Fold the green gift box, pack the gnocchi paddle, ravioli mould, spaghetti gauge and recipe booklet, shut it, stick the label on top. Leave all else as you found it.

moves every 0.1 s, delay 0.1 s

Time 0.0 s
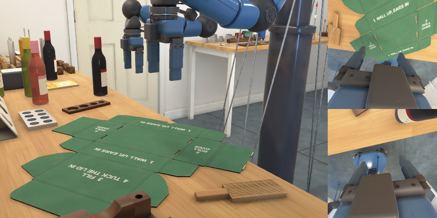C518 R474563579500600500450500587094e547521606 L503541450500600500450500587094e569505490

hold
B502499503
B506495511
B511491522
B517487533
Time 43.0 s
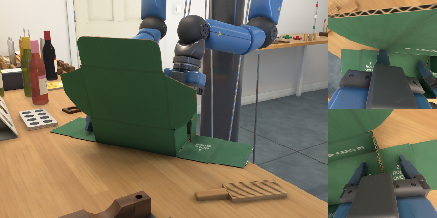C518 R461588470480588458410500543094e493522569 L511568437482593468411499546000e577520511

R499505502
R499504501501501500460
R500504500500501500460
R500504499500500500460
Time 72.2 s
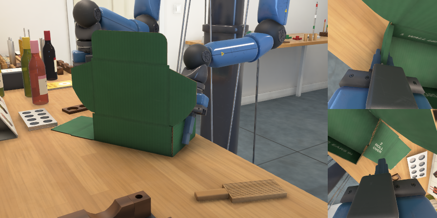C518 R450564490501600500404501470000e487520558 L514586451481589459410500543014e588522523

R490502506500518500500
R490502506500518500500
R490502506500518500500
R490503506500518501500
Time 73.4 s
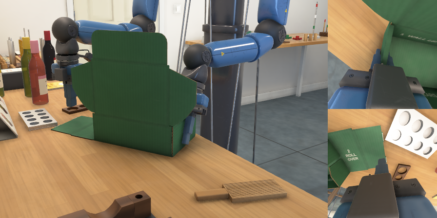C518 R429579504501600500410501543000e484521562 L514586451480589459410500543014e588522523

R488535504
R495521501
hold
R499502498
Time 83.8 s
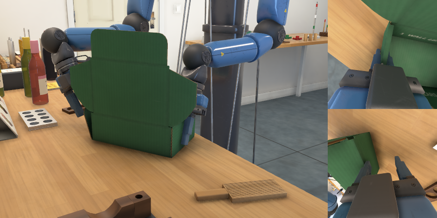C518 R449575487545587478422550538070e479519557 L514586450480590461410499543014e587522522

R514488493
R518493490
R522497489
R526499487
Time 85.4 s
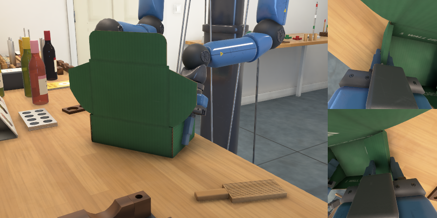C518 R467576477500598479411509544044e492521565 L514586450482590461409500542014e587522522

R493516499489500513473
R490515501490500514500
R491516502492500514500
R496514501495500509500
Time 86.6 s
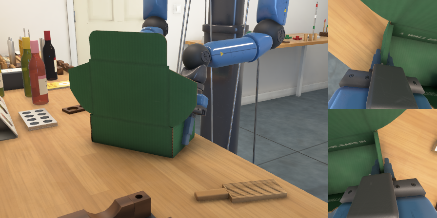C518 R461581477473588460410492543015e495522577 L514586450482590461409500542013e587522522

R498515502
R498517502
R498518502502501502507
R498515501501502502507
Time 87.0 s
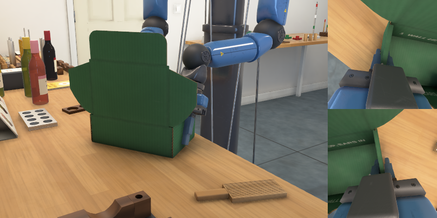C518 R461583477473588460410492542017e495522577 L514586450481590461409500542014e587522522

R498513501
R499515501
R498516501501501502500
R498517501
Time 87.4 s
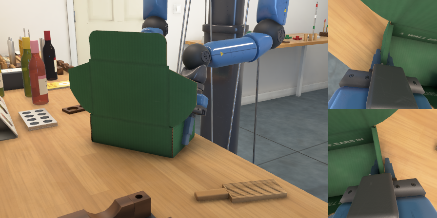C518 R461585477473588461410492543017e495522576 L514586450481590461409500542013e587522521

R498517501
R498517501500500502507
R498518501500500502510
hold
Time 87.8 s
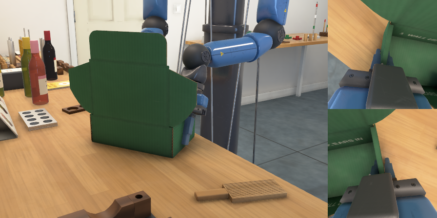C518 R461586477473588462410492544017e495522576 L514586450481590461409500542013e587522521

R498517500500500503500
R498516500
hold
R498516500498501502497
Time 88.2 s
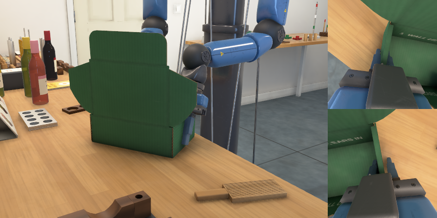C518 R461586477473589463410491543027e495522575 L514586450481590461409500542013e587522521

hold
hold
R498516499498501503497
hold
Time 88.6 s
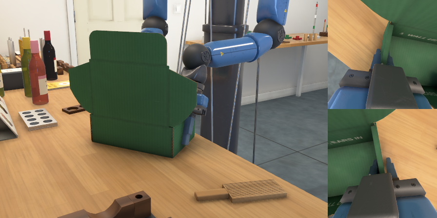C518 R461586477473589463410491543024e495522575 L514586450481590461409500542013e587522521

R498516499497501502500
hold
hold
R499507499497501500505 L500503502497501501513
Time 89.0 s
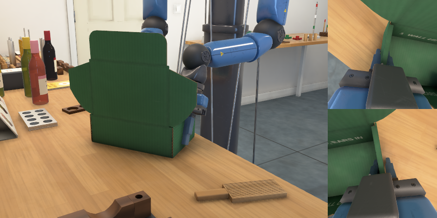C518 R462586477474589463410491542021e495522575 L514586450481590461409500542013e587522521

R501496498495501497500 L502504504496501501500
R501480497494502496500 L503505504497501501500
R501468498495501496500 L503502503
R501476500 L503485503
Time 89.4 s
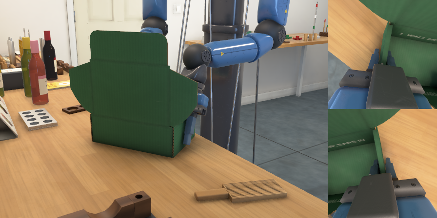C518 R462582477478589460410497543021e495522577 L514586450481589459410500543027e589522523

L502467501497501501500
R500499500 L503459497498502501500
L508462492500503499540
L519475482502507496540
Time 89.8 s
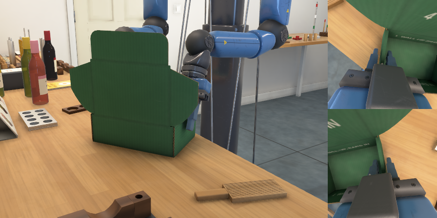C518 R462576477479588458410500543026e496522578 L516574451480588458410500544026e591522525

L531489472504512495540
L539497468505514494540
L539500468505514493540
L534502468504514493534
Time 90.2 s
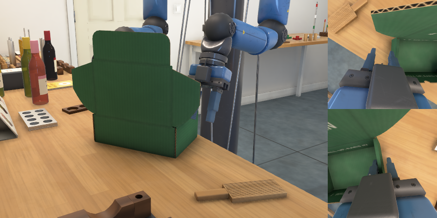C518 R462576477479588458410500543026e496522578 L528566440479592466419503558046e589522523

L528503469504515493500
L520505470505515493500
L512506471505514493500
L507507472505514493500
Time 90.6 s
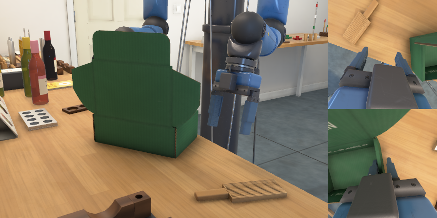C518 R462576477479588458410500543026e496522578 L541568426482596477435506576080e584521511

L506507472504514493500
L506506472504514493500
L506506472505515494500
L506507472505515494500
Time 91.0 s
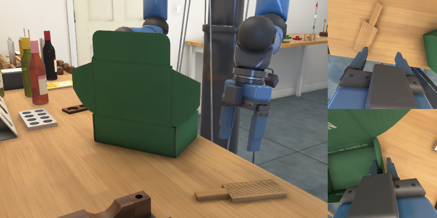C518 R462576477479588458410500543026e496522578 L544571413489599488454506588080e579516495

L506507472504514493500
L506506472504514493500
L506505474504513494500
L504503484503508496500
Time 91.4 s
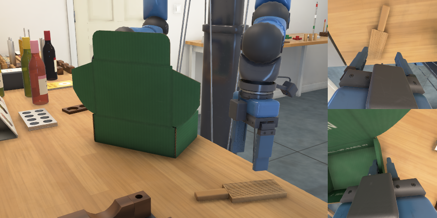C518 R462576477479588458410500543026e496522578 L546574400497600497476502597080e574507477

hold
hold
hold
hold
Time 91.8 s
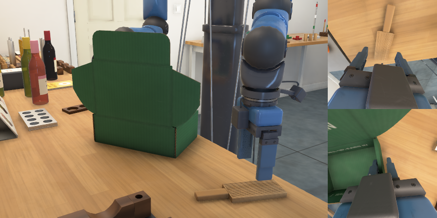C518 R462576476479588458410500543026e496522578 L547575396500600500483500599080e572503471

hold
hold
hold
hold
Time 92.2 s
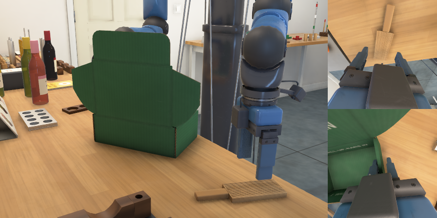C518 R462576477479588458410500543026e496522578 L547575396500600500483500598080e572503471

L501498502
L502498502
L501499501
hold
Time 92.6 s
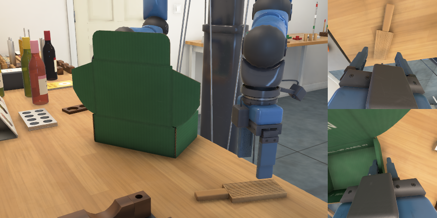C518 R462576477479588458410500543026e496522578 L548574397500600500483500598080e573503472

hold
L496511500
L493522499
L494524499
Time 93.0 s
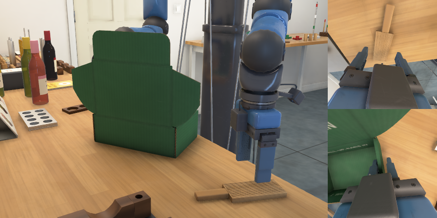C518 R462576477479588458410500543026e496522578 L546578397500600500482500598080e572503471

L496523499499499501500
L497521500
L499518500500500500500
L500510500
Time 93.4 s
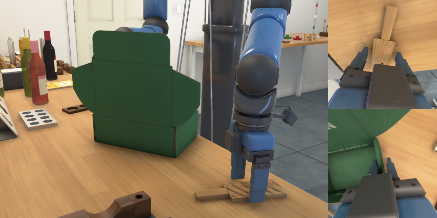C518 R462576476479588458410500543026e496522578 L545588396500600499482500598080e570499467

hold
hold
L500500501500500500466
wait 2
L500500500
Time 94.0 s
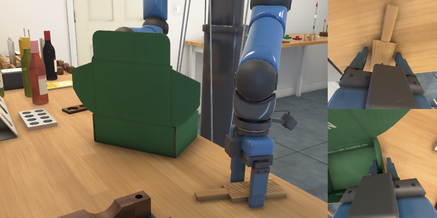C518 R462576477479588458410500543026e496522578 L545590396500600500482500598080e569497465

hold
hold
hold
hold
hold
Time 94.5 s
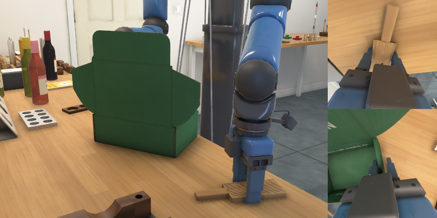C518 R462576477479588458410500543026e496522578 L545590396500600500482500598055e569496465

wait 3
R500491500 L501487503500501500500
R500482500 L503473507
R500479501 L506470516500503500500
R500480501 L511473527500505500500
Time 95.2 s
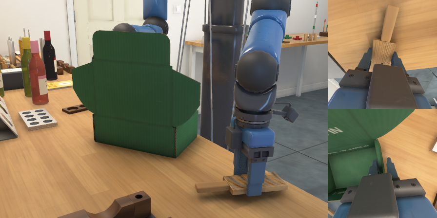C518 R462572476479588458410500543026e496522578 L545584398500600500483500598055e571502470

R497484502501499500540 L514476535500507500500
R486491506504493500540 L517480540500508500500
R475497509506488500540 L518482544501509500500
R471500511507486500540 L518482545501509500500
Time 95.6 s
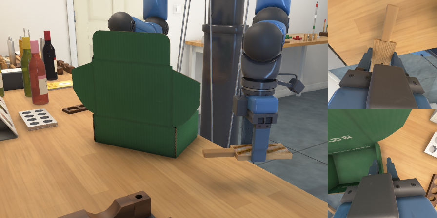C518 R460566478481589459408499539026e496522577 L551573412500600499492501600055e578514488

R470500513507486501540 L515482545501509500500
R470500514507486501540 L508483546501510499500
R470500515508486501527 L497485545500511499500
R469501515508486501500 L479490539500512500500
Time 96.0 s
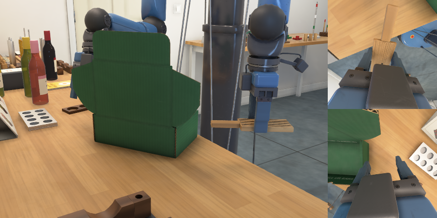C518 R446566483489593466402495518082e493522572 L557565432500600499507501600055e584520506

R469501516508486501500 L464494531501512500500
R468501516508486501500 L456497526501511500500
R468501516507486500500 L454499523501510500500
R468501517507487500500 L454499522500510500500
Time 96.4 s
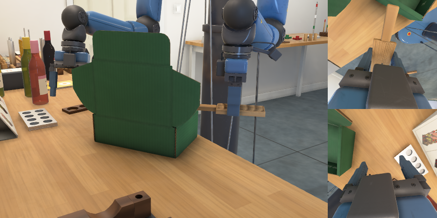C518 R433566491495597475400494495094e487521565 L544562447500600499524501597055e584521514

R468500518508487501500 L455498522500510501500
R468500518508486501500 L457497521500510501500
R468501519507486501500 L465498518501508501500
R467501519507486501500 L481499510501504500500
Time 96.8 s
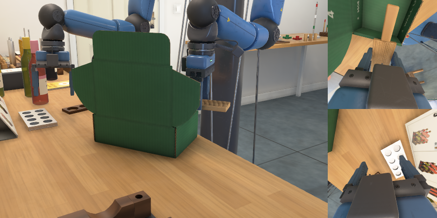C518 R418567498499599486404496473094e478519559 L524561456500600499539501592055e579520512

R467501518508486501500
R468500518508486501500 L500500500
R473500516506488501500
R486500509503494501500
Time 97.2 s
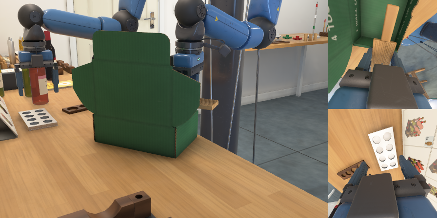C518 R403567507501600497412499452094e468516555 L519561459500600500542500591055e577520512

hold
R500499500
hold
hold
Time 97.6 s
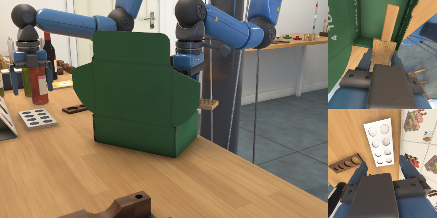C518 R400567509500600500415500448094e466515554 L519561459500600500542500591055e577520512

L484502503
L467505506
L461505508
L460506508
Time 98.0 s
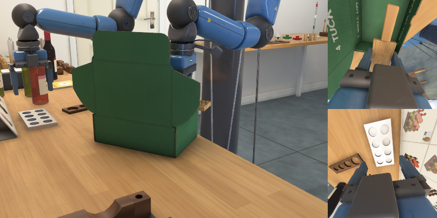C518 R400567509500600500415500448094e466515554 L512562460501600500542500591055e573519510

L463510508
L469514507
L481522504
L493529501
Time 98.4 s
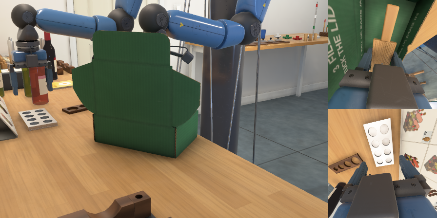C518 R399567509500600500415500448094e466515554 L496567464501600500542500591055e563516507

L499532500
L501532500
L501531500
L500527500500500501517
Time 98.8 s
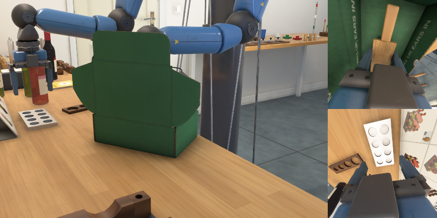C518 R400567509500600500415500448094e466515554 L494581464500600500542500591055e561515506

L500516500
hold
hold
hold
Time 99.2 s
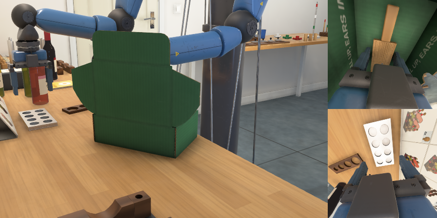C518 R400567509500600500415500448094e466515554 L494589464500600500542500591072e561515506

hold
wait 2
R502516496
R504532492
R505537492
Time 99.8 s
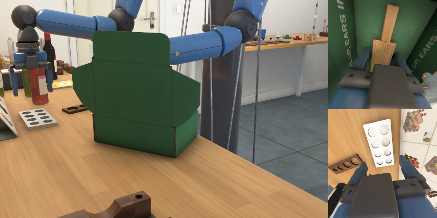C518 R400570508500600500415500448094e466515554 L494589464500600500542500591072e561515506

R504535493
R502531496500499500500
R501525499
R500514500
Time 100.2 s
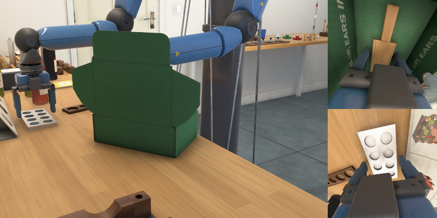C518 R401586505500600500415500447094e465514552 L494589464500600500542500591072e561515506

R500504500
hold
R501499500500500500482
hold
hold
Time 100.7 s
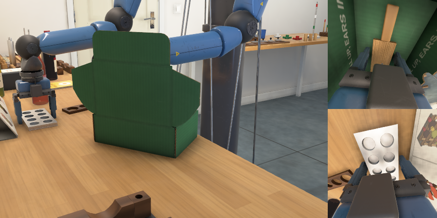C518 R402590505500600500415500447094e464514552 L494589464500600500542500591072e561515506

R500500501
hold
hold
R500500500
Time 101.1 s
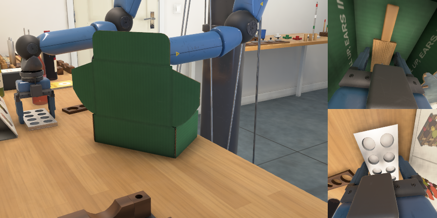C518 R402590505500600500415500447086e464514552 L494589464500600500542500591072e561515506

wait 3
R505484498500499500500 L502482500
R513469496500497500500 L505464499
R525465493500493500500 L516459497500498500500
R535469490500490500500 L529462496500495500500
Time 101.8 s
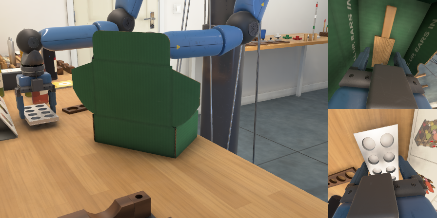C518 R404583504500600500416500445086e467515553 L495581464500600500542500591072e563516507

R541474488500489500500 L540472494500493500500
R543478487500488500500 L546480492500492499500
R543482486500488500500 L549487491500492499500
R544484486500488499500 L550492490500492500500
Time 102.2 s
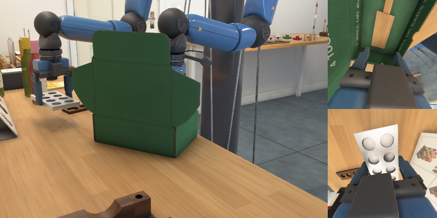C518 R421571499499600500427499432086e477519556 L511568461499600500533501594072e573519511

R545486485500488499500 L550496490500492500500
R545487484500489499500 L550498491500491499500
R545489483500490500500 L551499491500491499500
R545490482500490500500 L551499491500492499500
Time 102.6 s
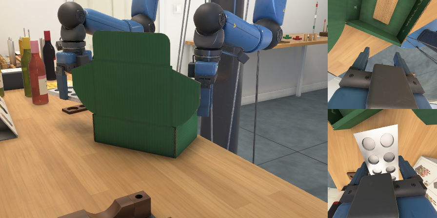C518 R441565493500600500440500420086e484520558 L533565456499600500521500598072e584521517

R546492482500491499500 L550499491500492500500
R545494481500492499500 L550500490500491500500
R542496482500493499500 L548500491500492499500
R536497484500494500500 L543500492500493499500
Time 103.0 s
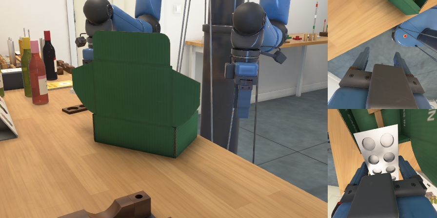C518 R461561485500600500452500412086e488520557 L555565452499600500508500600072e590522523

R521498491500496500500 L525500495
L508500498
hold
R499499500
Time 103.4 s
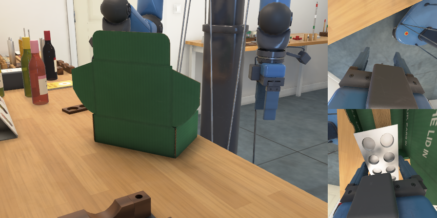C518 R471561480500600501457500410086e490520556 L567565450499600500502500600072e591522525

hold
L500500500500499500500
hold
hold
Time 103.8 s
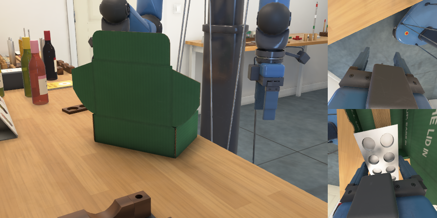C518 R471561480500600500457500410086e490520556 L567565450500600500501500600072e590522525

R512502491
R525505483
R530505480
R531506479
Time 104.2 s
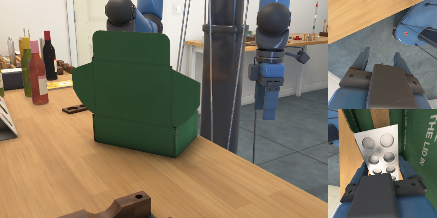C518 R476562476500600501457500410086e491519553 L567565450500600500501500600072e591522525

R530507479499500499500
R527511482
R518518489
R508525495
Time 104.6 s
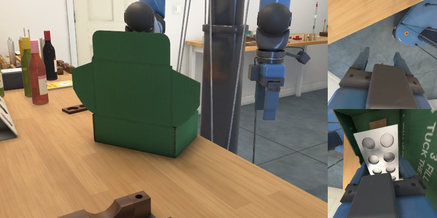C518 R490566467500600500457500410086e493518546 L567565450500600500501500600072e591522525

R503529498
R500529500
R500528501
R500525500500500500510
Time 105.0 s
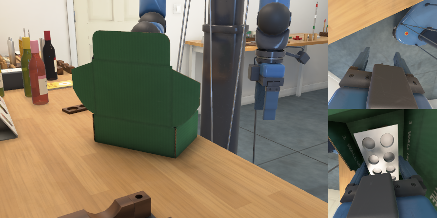C518 R492579466500600500457500410086e494518546 L567565450500600500501500600072e591522525

R500514500
hold
hold
hold
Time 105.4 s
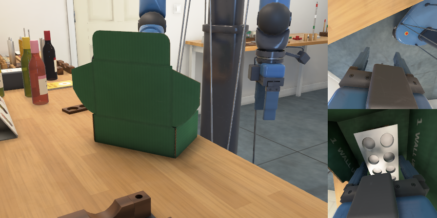C518 R492586466500600500457500410094e494517545 L567565450500600500501500600072e591522525

hold
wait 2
R499482501
R497464504500502500500
R493461510500508500500
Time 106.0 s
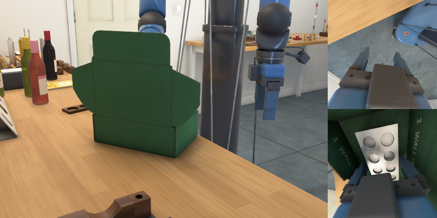C518 R492583466500600500457500410094e494518546 L567565450500600500501500600072e591522525

R488466517500513500482
R485476521500516500500
R483486521500517500500
R483493522501517500500
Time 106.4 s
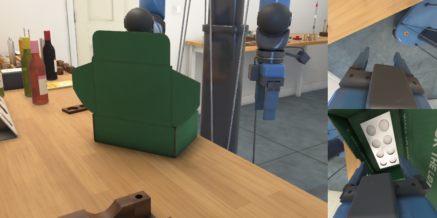C518 R487568472500600499442500418094e493519552 L567565450499600500501500600072e590522525

R484497522501517500500
R484499521500516500500
R484500522500516501500
R484501522501517501500
